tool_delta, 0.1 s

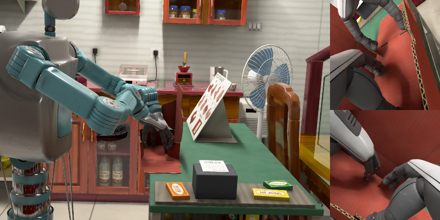R -20 459 1704, -2 98 19, 100 0 9, 67, tips 15 9 125, 21 90 126, 4 92 125. L 0 494 1804, 10 99 5, -53 1 85, 91, tips 18 6 124, 22 -100 125, 5 -100 125. Base. Camera 510, 1 19 98, 100 -4 0

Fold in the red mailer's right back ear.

R501500500500500500508t500494499i500502500m500501500 L503502512500501499485t504488502i499500500m500501500 B500500500
